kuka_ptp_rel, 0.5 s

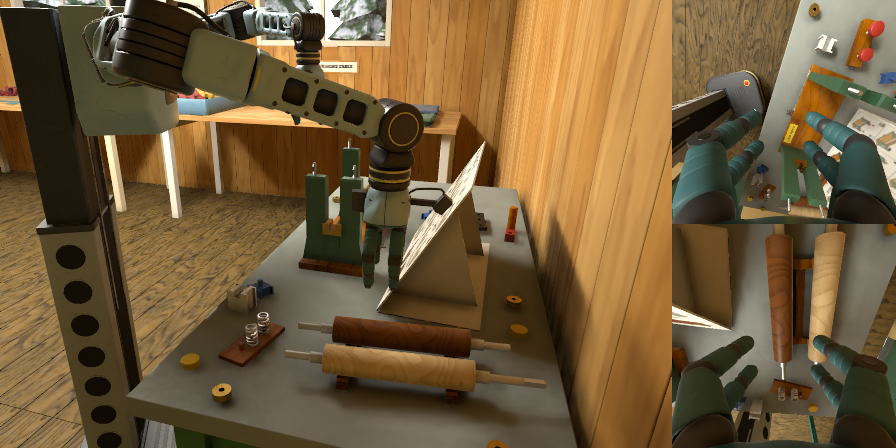R joints 105 76 -124 85 -83 71 -59, 453 -486 158, -1 2 -100, -42 -91 -1, 60, tips 19 -39 131, 19 38 131, -19 38 131, -19 -39 131. L joints 110 39 -104 107 -75 85 54, 445 122 301, 0 0 -100, 98 -19 0, 44, tips 19 30 131, 19 -31 131, -19 -31 131, -19 30 131. Torso joints 759. Base. Camera 231 -1106 481, 21 91 -36, 97 -23 1

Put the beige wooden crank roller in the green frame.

R: PTP_REL {A1 -15.27, A2 -7.75, A3 1.65, A4 -20.88, A5 11.61, A6 -9.07, A7 -16.49}
L: PTP_REL {A1 0.00, A2 0.10, A3 -0.01, A4 0.10, A5 -0.02, A6 -0.02, A7 -0.01}
L: GRIP(44.6)
